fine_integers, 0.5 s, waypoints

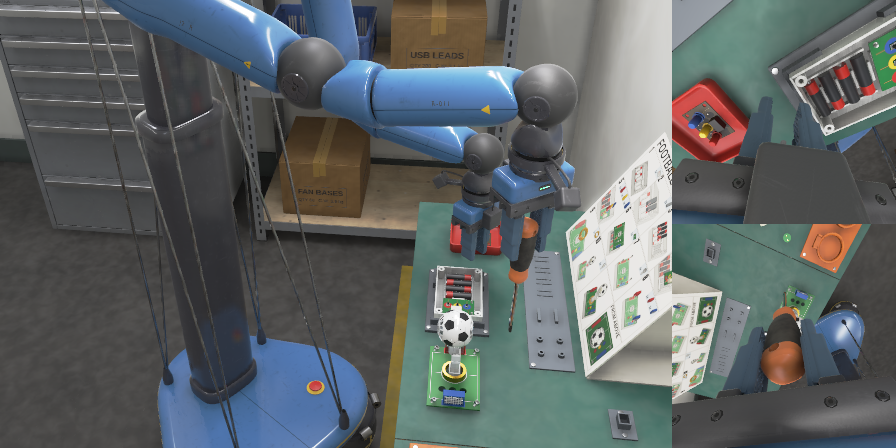R 714 -19 386, 0 0 -100, -36 -93 0, 33. L 453 266 68, 1 0 -100, -11 -99 0, 24. Base. Camera 1123 -776 1045, -57 56 -60, 72 70 -3
71371,-1941,38600,30851,-5797,75,3322,45345,26557,6817,31343,-1748,95,2406,0,0,0

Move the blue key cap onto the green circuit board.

71342,-2026,38591,30858,-5762,71,2,40832,36935,5508,30238,8675,-10,2106,4,-1,-3
